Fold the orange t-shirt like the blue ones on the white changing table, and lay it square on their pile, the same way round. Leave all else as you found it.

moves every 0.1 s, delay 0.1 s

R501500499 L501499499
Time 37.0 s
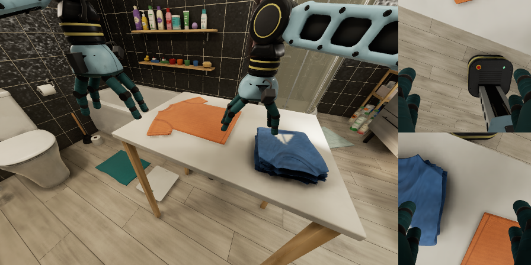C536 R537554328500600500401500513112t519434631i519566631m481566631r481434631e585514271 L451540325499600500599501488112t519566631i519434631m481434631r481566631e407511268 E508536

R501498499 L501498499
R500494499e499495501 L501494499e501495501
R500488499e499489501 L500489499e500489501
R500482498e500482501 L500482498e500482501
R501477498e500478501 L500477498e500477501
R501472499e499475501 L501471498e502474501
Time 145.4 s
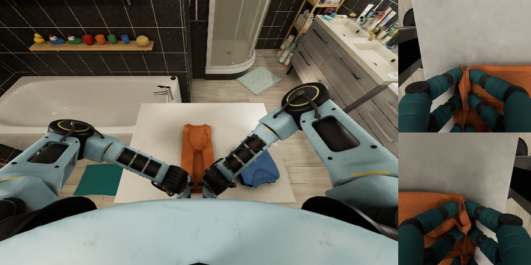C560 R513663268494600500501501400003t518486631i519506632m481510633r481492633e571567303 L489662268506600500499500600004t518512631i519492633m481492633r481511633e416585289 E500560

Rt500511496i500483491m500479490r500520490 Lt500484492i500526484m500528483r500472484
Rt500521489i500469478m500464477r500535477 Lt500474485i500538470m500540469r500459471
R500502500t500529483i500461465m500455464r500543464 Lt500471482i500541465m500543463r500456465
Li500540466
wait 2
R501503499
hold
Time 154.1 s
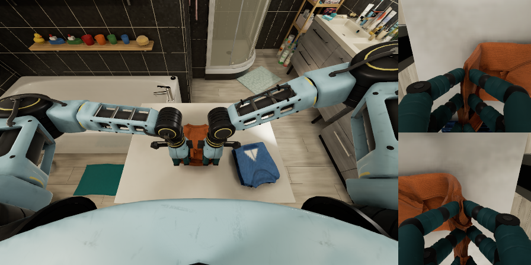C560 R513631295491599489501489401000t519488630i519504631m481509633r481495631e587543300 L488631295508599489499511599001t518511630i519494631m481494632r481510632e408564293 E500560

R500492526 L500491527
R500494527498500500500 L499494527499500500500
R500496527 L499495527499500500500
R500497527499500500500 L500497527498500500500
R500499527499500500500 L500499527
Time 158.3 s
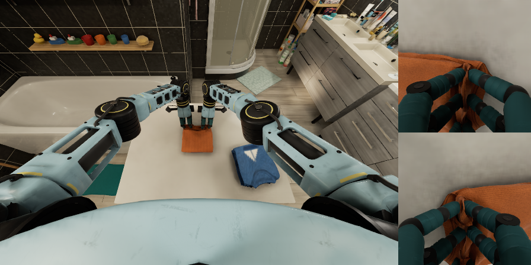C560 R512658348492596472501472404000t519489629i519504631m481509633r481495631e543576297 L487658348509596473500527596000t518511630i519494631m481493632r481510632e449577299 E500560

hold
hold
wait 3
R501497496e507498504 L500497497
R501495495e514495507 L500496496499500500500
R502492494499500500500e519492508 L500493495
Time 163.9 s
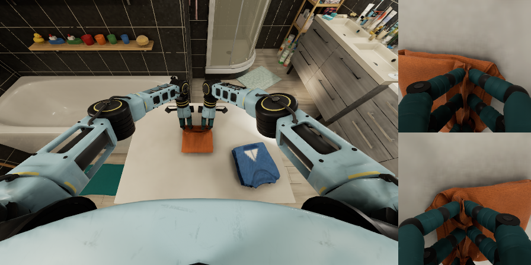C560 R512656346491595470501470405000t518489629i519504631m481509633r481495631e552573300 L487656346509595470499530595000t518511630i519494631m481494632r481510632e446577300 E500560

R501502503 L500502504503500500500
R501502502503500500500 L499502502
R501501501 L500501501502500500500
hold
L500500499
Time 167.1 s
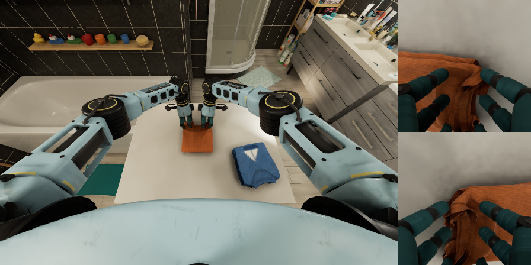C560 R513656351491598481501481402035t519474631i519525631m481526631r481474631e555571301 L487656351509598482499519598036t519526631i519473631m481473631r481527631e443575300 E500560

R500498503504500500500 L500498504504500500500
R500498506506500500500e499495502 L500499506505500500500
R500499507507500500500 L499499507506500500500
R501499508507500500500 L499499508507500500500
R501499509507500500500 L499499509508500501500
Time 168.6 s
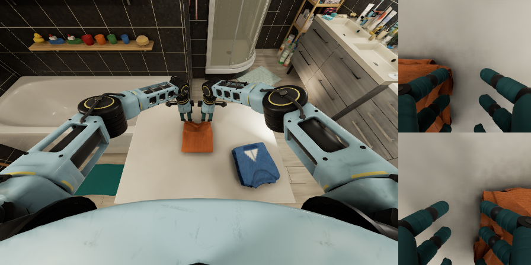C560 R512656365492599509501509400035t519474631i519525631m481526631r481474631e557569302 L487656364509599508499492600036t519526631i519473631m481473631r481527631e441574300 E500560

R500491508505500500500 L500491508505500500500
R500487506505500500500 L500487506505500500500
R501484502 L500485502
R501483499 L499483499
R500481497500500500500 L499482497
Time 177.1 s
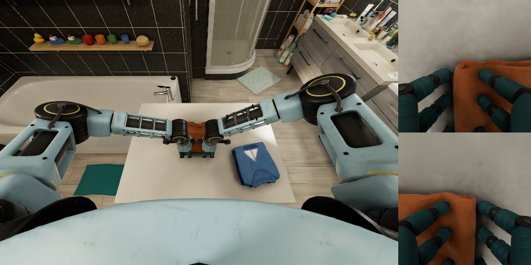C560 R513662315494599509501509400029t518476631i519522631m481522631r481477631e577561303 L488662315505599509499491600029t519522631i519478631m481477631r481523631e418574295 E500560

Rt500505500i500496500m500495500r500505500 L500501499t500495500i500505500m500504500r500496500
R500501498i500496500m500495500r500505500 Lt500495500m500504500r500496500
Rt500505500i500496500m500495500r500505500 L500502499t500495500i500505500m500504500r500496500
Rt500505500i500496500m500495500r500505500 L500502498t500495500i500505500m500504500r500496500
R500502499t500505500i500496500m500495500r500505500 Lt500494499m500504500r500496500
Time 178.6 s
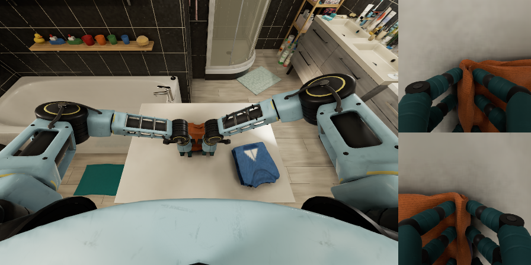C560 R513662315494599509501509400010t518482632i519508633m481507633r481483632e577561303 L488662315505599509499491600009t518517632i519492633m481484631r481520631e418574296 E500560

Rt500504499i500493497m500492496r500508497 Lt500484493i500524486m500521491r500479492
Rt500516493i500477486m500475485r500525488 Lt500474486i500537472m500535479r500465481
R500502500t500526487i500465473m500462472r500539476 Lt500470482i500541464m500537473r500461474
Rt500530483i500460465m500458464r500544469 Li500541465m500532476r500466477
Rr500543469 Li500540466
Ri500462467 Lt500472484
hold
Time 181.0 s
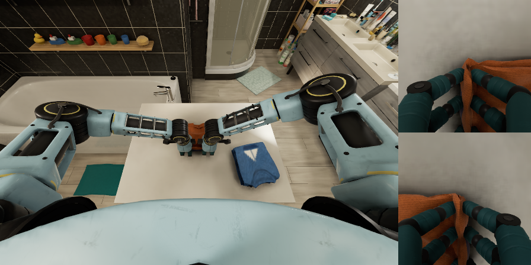C560 R513661315494599509501509400003t518484630i519503631m481504632r481486631e577560303 L488662315505599509499491600003t518513630i519494631m481493628r481512628e418574295 E500560

R501489500 L500489500
R501486500499500500500 L500486501
R501484501 L500483501
R500481503 L500481502500501500500
R500479503 L500479503
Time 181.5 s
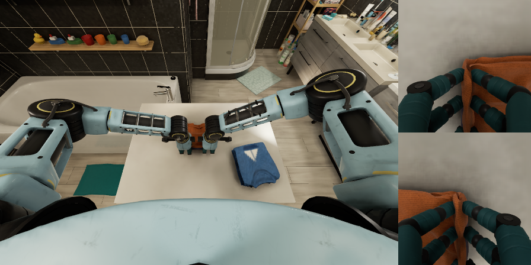C560 R514656316494599508501508400003t518484630i519503631m481504632r481486631e579557303 L488656316505599509499491600003t518513630i519494631m481493628r481512628e416571295 E500560

R500478504 L500478504
R500477505499500501500 L500477505500500499500
R500477507 L500476507499500499500
R501477508 L500476508499500499500
R500477509 L500477510
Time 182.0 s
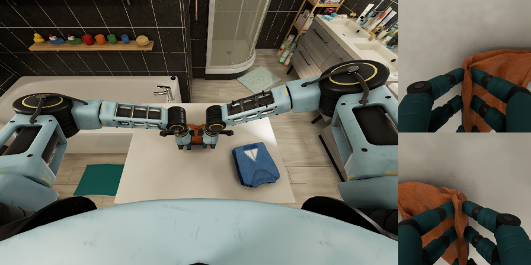C560 R514646318493599507501508400003t518484630i519503631m481504632r481486631e582552302 L488646318506599508499492600003t518513630i519494631m481493628r481512628e414566296 E500560

R500477511 L500477511
R500478512499500501500e501487499 L500477512499500499500
R500478512e502489499 L500477512e499488502
R500479512499500501500 L500478512e500488502
R501479514498500500500 L500479513499500499500e503489503
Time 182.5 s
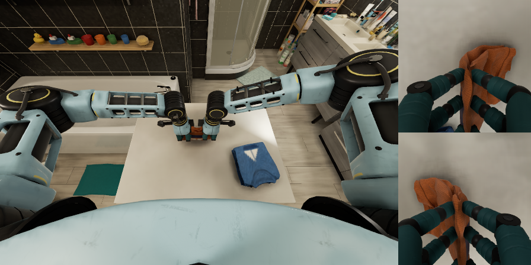C560 R513636324492599507501507400003t518484630i519503631m481504632r481486631e584546301 L488636324507599507499493600003t518513630i519494631m481493628r481512628e414561296 E500560

R501480516498500500500 L500480516498500500500
R500480518497500500500 L500480518497500500500
R500480519 L500480519
R500481518497500501500 L500480519498500499500
R500481516 L500481516498501499500
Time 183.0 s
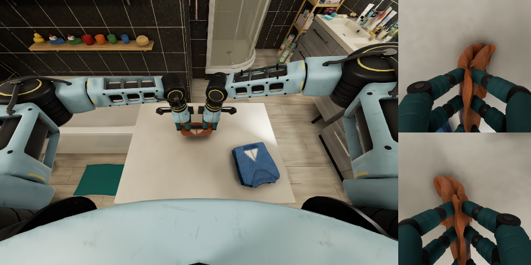C560 R513627332492600503501503400003t518484630i519503631m481504632r481486631e583544301 L488627331508600504499496600003t518513630i519494631m481493628r481512628e415557298 E500560

R500481512497500500500 L500480513497501499500
R500479507497500500500 L500479507
R500478503 L500478503498500500500
R501477501498500500500e499491499 L500477500498500500500
R501477500498500500500e499491499 L500476499497500500500
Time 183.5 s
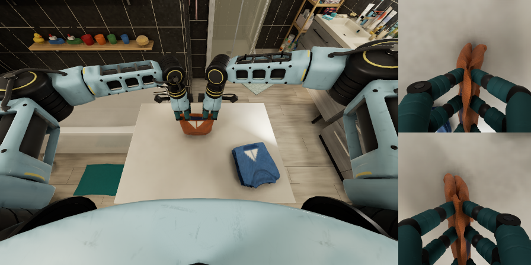C560 R513618336491600499501499400003t518484630i519503631m481505632r481486631e583542301 L488618336509600500500500600003t518513630i519494631m481493628r481512628e417554298 E500560

R500477499497500500500e498491499 L500476499497500500500
R500477499497500500500e498491499 L500477499497500500500
R500478499 L500478500
R500480499498500500500 L500480499498500500500
R500483499498500500500 L500482499
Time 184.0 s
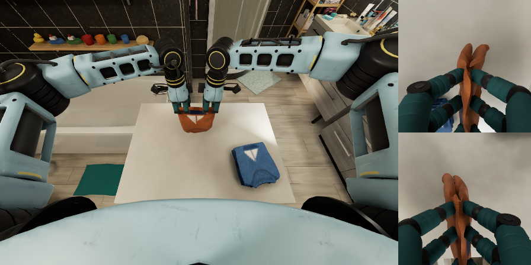C560 R513608336491599495501495400003t518484630i519503631m481505632r481486631e583538300 L488608336509600496500504600003t518513630i519494631m481493628r481512628e417550299 E500560

R500485499 L500485498498500500500
R501488499 L500487499
R501490499499500500500 L500490499
R500493498 L500492499499500500500
R500495498499500500500 L500495499
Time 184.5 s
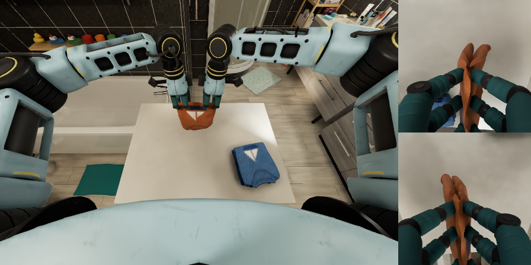C560 R513602336491599493501493400003t518485630i519503631m481505632r481486631e583536300 L488602336509599494500506600003t518513630i519494631m481493628r481512628e418548299 E500560

hold
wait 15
R500499499
hold
hold
B500497497
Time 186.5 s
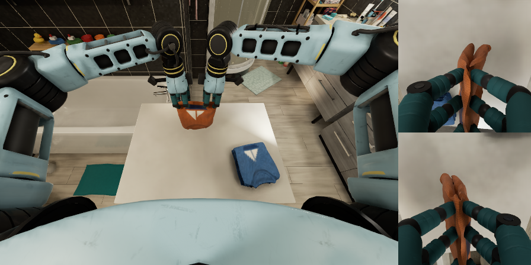C560 R513601336491599492501492400003t518485630i519503631m481505632r481486631e583536300 L488601336509599493500507600003t518513630i519494631m481493628r481512628e418548299 E500560

B498486486
B496471471
B495461461
B495460460
B496467467
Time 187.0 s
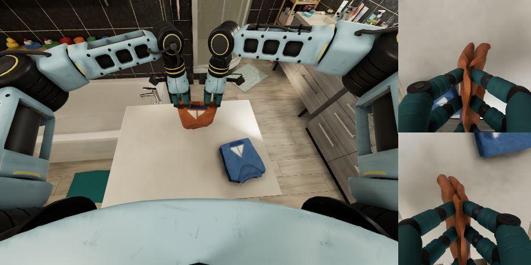C560 R514601336491599492501493400003t518485630i519503631m481505632r481486631e583536299 L489601336508599493500507600003t519513630i519494631m481493628r481512628e418548299 E500560

B498481481
hold
hold
hold
L504499499
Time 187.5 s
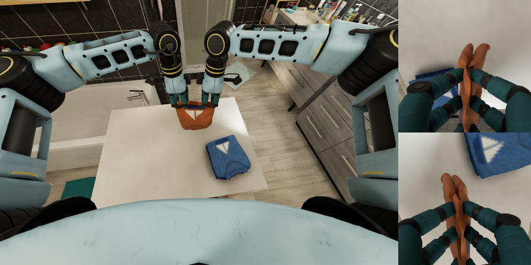C560 R513601336492599492501492400003t518485630i519503631m481505632r481486631e585536300 L488602336509599493499507600003t519513630i519494631m481493628r481512628e420548299 E500560

hold
hold
hold
hold
hold
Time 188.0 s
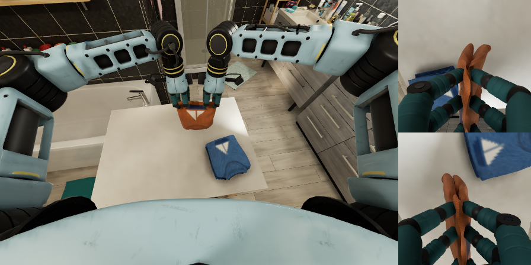C560 R513601336491599492501493400003t518485630i519503631m481505632r481486631e582536300 L488601336508599493499507600003t519513630i519494631m481493628r481512628e418548299 E500560

hold
hold
hold
hold
hold
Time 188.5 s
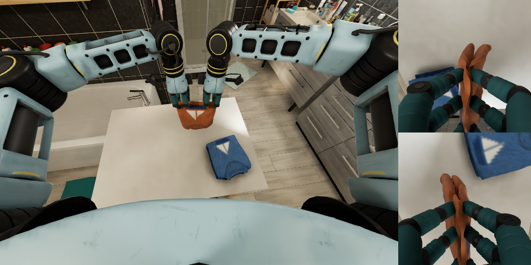C560 R513601336491599492501493400003t518485630i519503631m481505632r481486631e582536300 L488601336509599493499507600003t519513630i519494631m481493628r481512628e418548299 E500560

hold
hold
hold
hold
hold
hold
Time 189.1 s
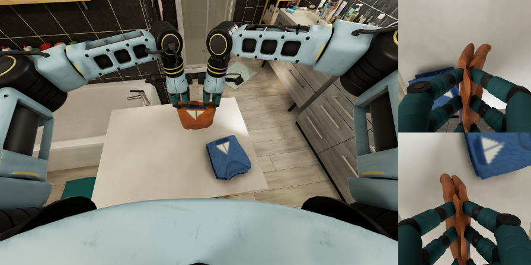C560 R513601336491599492501493400003t518485630i519503631m481505632r481486631e583536300 L488601336509599493499507600003t519513630i519494631m481493628r481512628e418548299 E500560

hold
hold
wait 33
R501500498 L501499497
R502499496 L502499496499500500500
R504499495499500500500 L504499495499499500500
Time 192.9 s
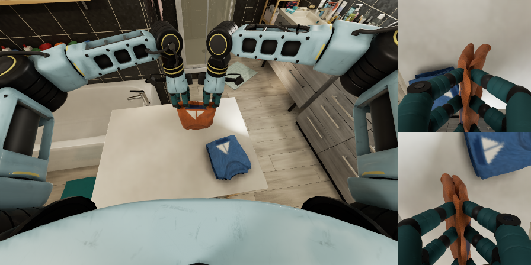C560 R513601336491599492501493400003t518485630i519503631m481505632r481486631e583536300 L488601336509599493499507600003t519513630i519494631m481493628r481512628e418548299 E500560

R505499494499499500500 L505499493499499500500
R507499493498499500500 L506498491499499500500
R508499491498499500500 L507498490498499500500
R509498490498498500500 L509498489497498500500
R510498488497498500500 L510498487497498500500
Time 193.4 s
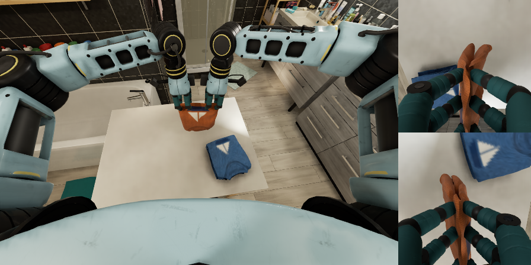C560 R516601333491599490503490400003t518485630i519503631m481505632r481486631e586536299 L491601333509599491498510600003t519513630i519494631m481493628r481512628e420548299 E500560

R512498488497498500500 L512498485497498500500
R513498486496498499500 L513498483497498499500
R514498485496497499500 L514498482496497499500
R515498483495497499500 L515498481496497499500
R516499482495497500500 L516498480495497500500
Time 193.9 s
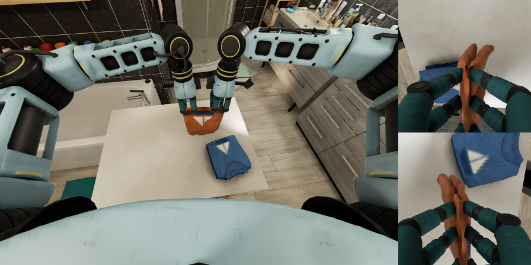C560 R521600328492599485506486401003t518485630i519504631m481505632r481486631e592537297 L496600326510599486494515599003t519513630i519494631m481493628r481511628e422548300 E500560

R516499481495497500500e513499493 L516498478495497500500
R517499481495496499500 L517498478495496500500
R516498481495496499500 L517499478495496499500
R516498481494496499500 L516499478495496499500
R516498481494497499500 L516499477495497499500
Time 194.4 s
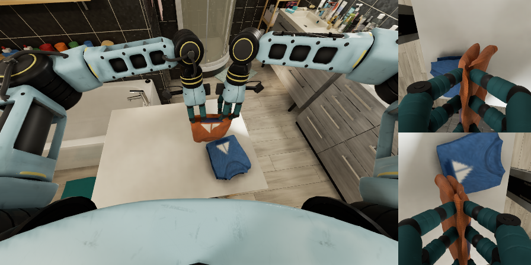C560 R529600320493597478512479403002t518485630i519504631m481505632r481486631e598537293 L504600317511597480488522597002t518513629i519494632m481492628r481511628e426549302 E500560

R516499481494497499500 L516499477495497499500
R516499481494497499500 L516499477494497499500
R516500480494496499500 L516499478494497499500
R515500480495496499500 L515499478494497499500
R515500480495496498500 L515499478495497498500
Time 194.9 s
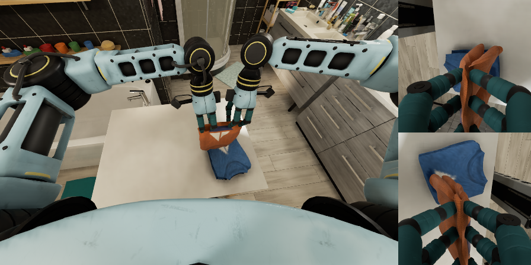C560 R536600312496595470516471406002t518485630i519504631m481505632r481486631e604538289 L511600307513595472484530594002t518512629i519494632m481492628r481511628e430550303 E500560

R515499480494497498500 L515499477495496498500
R515499480494497498500e509500492 L515499477494496498500i500541465
R516499480494496499500e508500492 L516500477494496499500
R516500480494496499500 L517500477494496499500r500468478
R516500480493496498500 L517500476494496498500
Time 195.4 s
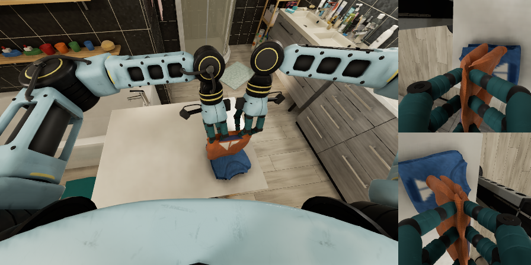C560 R543599303499593462521463409002t518485630i519504631m481505632r481486631e610539285 L519599298516592465479538590002t518512629i519494632m481492628r481511628e435552304 E500560

R516500480493496498500 L517500476493496498500
R516500480493495498500r500541470 L516500476493496498500
R516500480493495498500 L516500476493496498500
R515501479493496497500 L516500476494496497500
R515501479493496497500 L516500476494496497500
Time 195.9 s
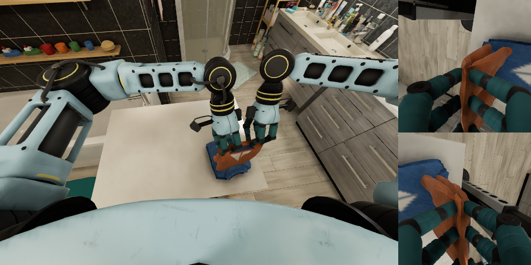C560 R551600294504588453525454415002t518485630i519504631m481505632r481487631e614541280 L527600287521588457475547585002t518512629i519493632m481492628r481511628e439555304 E500560

R514501479493496497500 L515501477494496498500
R513501480494497498500t500527485 L514501477494497498500
R512501480494497498500e507502492 L513501478494497498500
R511501480494498498500e505501493 L512501478494498497500
R510501480495498498500 L510502478495498498500
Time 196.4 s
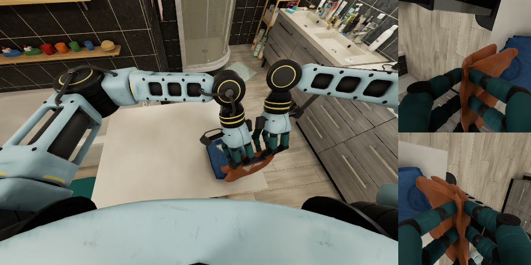C560 R558600286509583446528445421002t518485629i519504631m481505632r481487631e617542276 L534600277526583451472555579002t518512629i519493632m481492628r481511628e443558304 E500560

R508502480496499498500 L508503479496499498500
R507506480496499498500i500461466 L507506480497499498500
R506510481496500498500 L506510481497500498500
R505513484497500499500 L504513484497500499500
R503515487498500499500 L502515488
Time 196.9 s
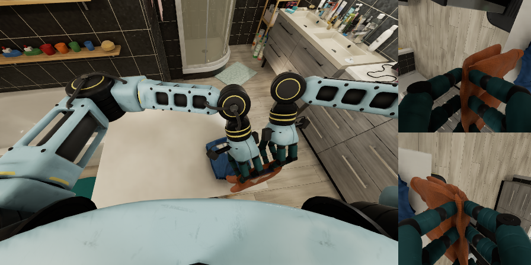C560 R562603277512579441527440425002t518485629i519504631m481505632r481487631e620545273 L538603269528580447473560575002t518511629i519493632m481492628r481510628e446562304 E500560

R501514492 L501514492
R500513495 L500513495
R499511498 L499511498
R499510499 L499510499
R499509499 L498509499
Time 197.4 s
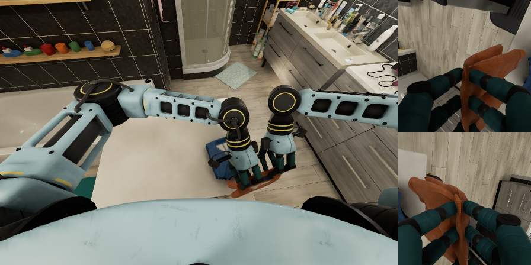C560 R563609275513579439527439426002t518485629i519504631m481505632r481487631e620547273 L539609266528579445473561574002t518511629i519493632m481492629r481510628e447564303 E500560

R499507499 L499507499
R499505499 L499505499
L499503499500499500500
R499501499
hold
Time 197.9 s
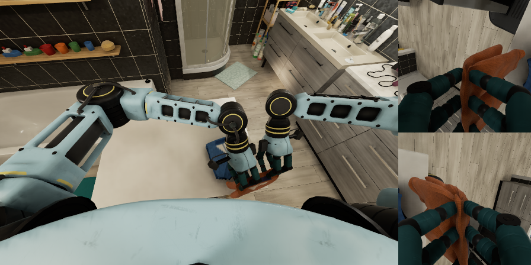C560 R563612275513579440527439426002t518485629i519504631m481505632r481487631e620548273 L539612266529579446473561574002t518511629i519493632m481492629r481510628e447566303 E500560

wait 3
R498499499 L498499499
hold
hold
L498500498
hold
hold
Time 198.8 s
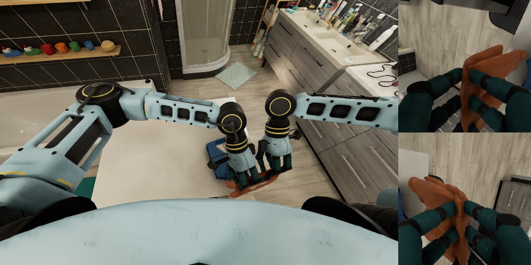C560 R562612275513579440527439426002t518485629i519504631m481505632r481487631e620548273 L538612266529579446473561574002t518511629i519493632m481492629r481510628e446566303 E500560

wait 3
R499500498 L499500499
R499502498499499500500 L499502499500500499500
R499505497 L499504498
R499507497 L498507498
R499509497e498500503 L498509498
R498510498 L498511499499500500500
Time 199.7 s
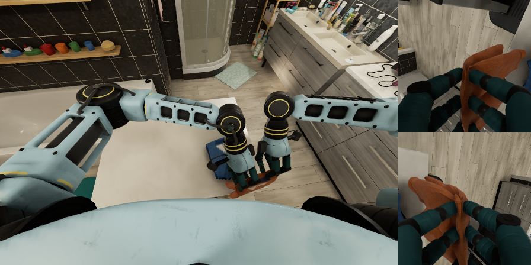C560 R562614274513578439527438426002t518485629i519504631m481505632r481487631e620549274 L538614266529579446473561574002t518511629i519493632m481492629r481510628e446567303 E500560

R497511503 L497511503
R495511508 L495511508
R494508513 L493508513
R493504515 L492504515
R493501517 L493501516
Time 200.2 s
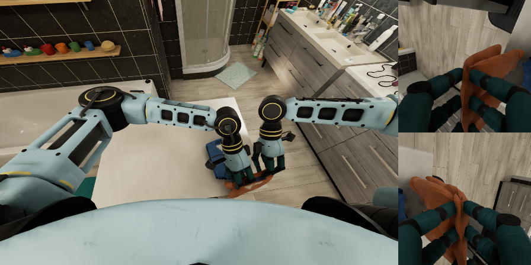C560 R561619278513578439527438427002t518485629i519504631m481506632r481487631e617549278 L537619269529578445473562574002t518511629i519493632m481492629r481510628e444569302 E500560

R493500517 L493500517
R493500517 L493500517
R492500517 L492500517
R492500517 L492500517
R492500517 L492501517
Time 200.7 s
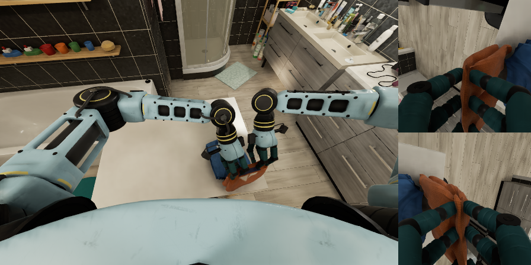C560 R558619286513578439527438427002t518485629i519504631m481506632r481487631e612550284 L534619277529578445473562574002t518511629i519493632m481492629r481510628e441569302 E500560

R493501517e488497512 L492501518
R493502517 L492502517
R492503517 L492502517
R492503517 L493503517
R493504517 L493504517
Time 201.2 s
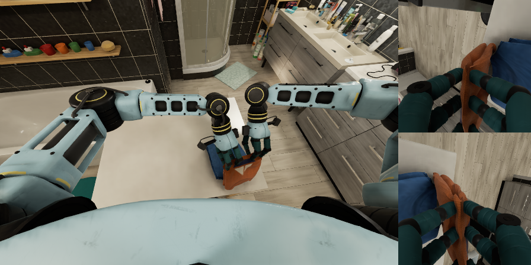C560 R555620294513578439527438427002t518485629i519504631m481506632r481487631e607550289 L531620285529578445473562574002t518511629i519493632m481492629r481510628e440569302 E500560

R493504517 L492505517
R493505516 L492505516
R493505516 L492505516
R493506515 L493505516
R493506515 L493506516
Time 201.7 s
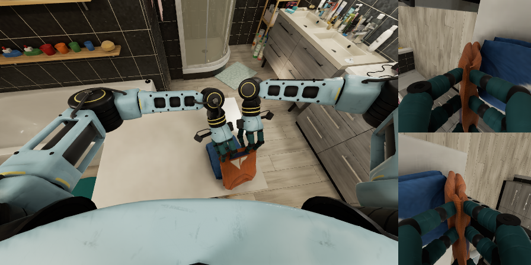C560 R552623302513578439527438427002t518485629i519504631m481506632r481487631e601552293 L528623293529578444473562574002t518511629i519493632m481492629r481510628e439570302 E500560

R494507515 L493507515
R494508514500500500500 L493508514
R494510514 L494509514
R494510513e483505510 L494510513500499499500
R494510512500500499500 L495510512
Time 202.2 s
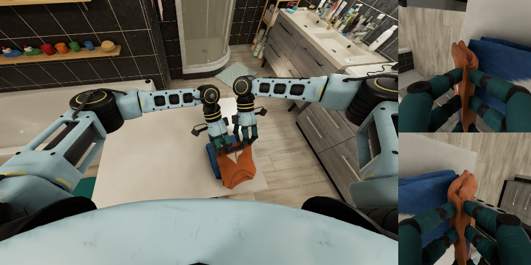C560 R550626309513578438527438427002t518485629i519504631m481506632r481487631e595554296 L526626300529578444473562573002t518511629i519493632m481492629r481510628e440571301 E500560

R495509510 L495509510
R496507507 L496507508500500500500
R497506505500500500500 L496506506
R498504503 L498504503
R499502502 L498503502
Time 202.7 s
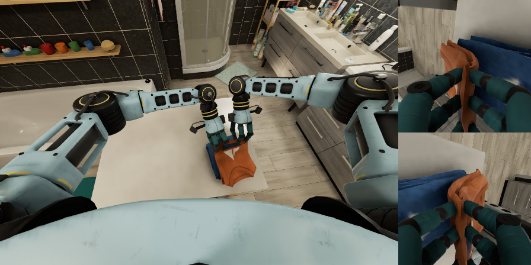C560 R548630313513577438527437427002t518485629i519504631m481506632r481487631e591556298 L524630304530577444474563573002t518511629i519493632m481492629r481510628e440572301 E500560

hold
hold
R499500499
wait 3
R499500500 L499499500
R499501501499500499500 L499500501499500500500
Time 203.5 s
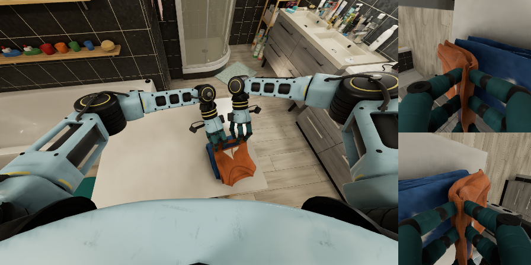C560 R548630314513577438527437427002t518485629i519504631m481506632r481487631e591556299 L524630305530577444474563573002t518511629i519493632m481492629r481510628e440572301 E500560

R498502503 L498502503
R497504505 L497504505
R496506507499500500500 L495505507499500499500
R495507508 L495507508
R495508509499500499500 L494508509
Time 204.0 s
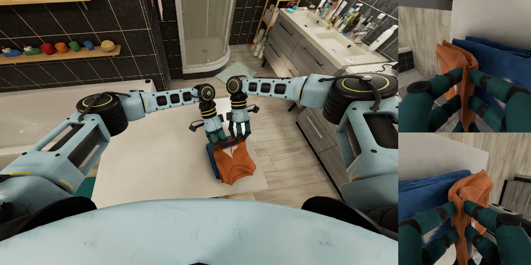C560 R547632316513576437526436428002t518486629i519504631m481506632r481487631e587558300 L523632307530576443474564572002t518511629i519493632m481492629r481510628e442574301 E500560

R495509509499499499500 L495509509499499500500
R495509509 L495509509
R495510509499500500500 L495510508499499499500
R496511508499500500500 L495511508499500499500
R496511507499500499500 L496511508499500499500
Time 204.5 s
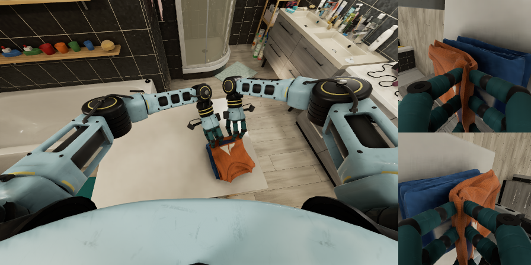C560 R545636321514575435526434429002t518486629i519504631m481506632r481487630e579563302 L521636312531575442474566571002t518511629i519493632m481492629r481510628e444576300 E500560

R497511506499500499500 L496511507499500500500
R497511506499500499500 L496511507499500500500
R496512505 L496512506
R496512505499499499500 L497512505499500499500
R497511504 L497511504
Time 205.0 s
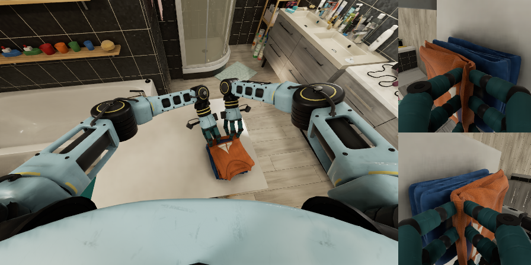C560 R543642324515573434525432431002t518486629i519504631m481506632r481487630e572568302 L520642315531574440475568569002t518511629i519493632m481492629r481510628e449578299 E500560

R498509502 L497509503
R499507501500500500500 L498507501500499500500
R499504500 L499504500
L499502500
L499500499500500500500
